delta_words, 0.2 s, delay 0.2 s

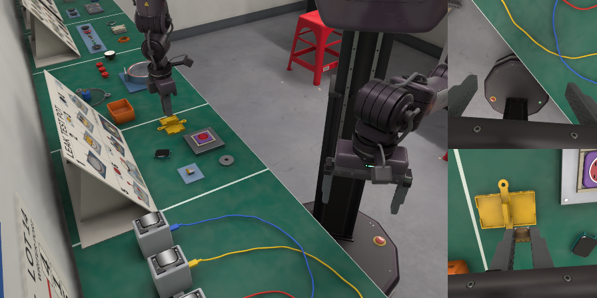R -210 637 993, 0 100 0, 45 0 -89, 18. L 223 528 485, 0 100 0, -96 0 28, 110. Base. Camera 1517, -3 63 78, 100 5 0

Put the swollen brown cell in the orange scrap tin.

R left 82 up 2 away 53 tipaway 0 close 5 L right 0 B500500500
